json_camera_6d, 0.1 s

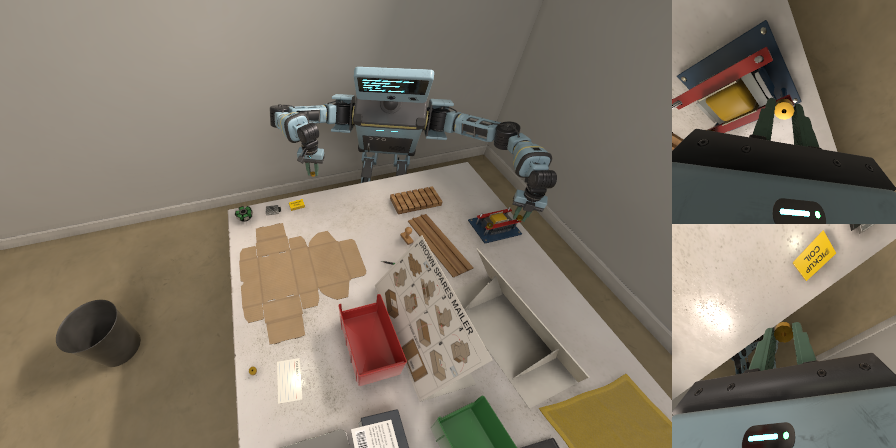R -106 -237 1471, 4 66 75, -98 -11 15, 25. L 776 -30 1348, 3 66 75, 91 29 -29, 24. Base. Camera 1107, -3 -66 -75
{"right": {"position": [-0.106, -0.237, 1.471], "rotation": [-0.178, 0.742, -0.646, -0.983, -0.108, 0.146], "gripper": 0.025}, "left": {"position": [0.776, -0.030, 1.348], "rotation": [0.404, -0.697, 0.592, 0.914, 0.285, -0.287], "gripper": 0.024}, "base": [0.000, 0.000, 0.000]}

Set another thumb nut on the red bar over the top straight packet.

{"right": {"position": [-0.106, -0.237, 1.471], "rotation": [-0.178, 0.742, -0.646, -0.983, -0.108, 0.146], "gripper": 0.000}, "left": {"position": [0.776, -0.027, 1.351], "rotation": [0.404, -0.697, 0.592, 0.914, 0.285, -0.287], "gripper": 0.000}, "base": [0.000, 0.000, 0.000]}
